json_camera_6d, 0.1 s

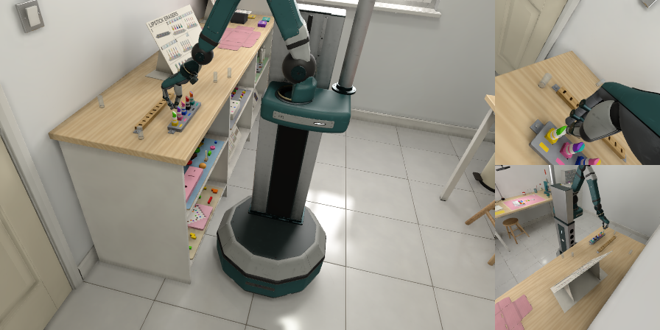R -282 -228 1274, -6 78 62, -99 -14 8, 0, tips 15 40 125, 24 50 125, 6 50 126. Base. Camera 1526, 6 -78 -62
{"arm": {"position": [-0.282, -0.228, 1.274], "rotation": [-0.151, 0.603, -0.783, -0.986, -0.144, 0.080], "gripper": 0.000, "thumb": [0.015, 0.040, 0.125], "index": [0.024, 0.050, 0.125], "middle": [0.006, 0.050, 0.126]}, "base": [0.000, 0.000, 0.000]}

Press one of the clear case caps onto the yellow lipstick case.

{"arm": {"position": [-0.283, -0.222, 1.278], "rotation": [-0.150, 0.603, -0.783, -0.987, -0.144, 0.079], "gripper": 0.000, "thumb": [0.016, 0.050, 0.121], "index": [0.022, 0.046, 0.124], "middle": [0.006, 0.046, 0.123]}, "base": [0.000, 0.000, 0.000]}
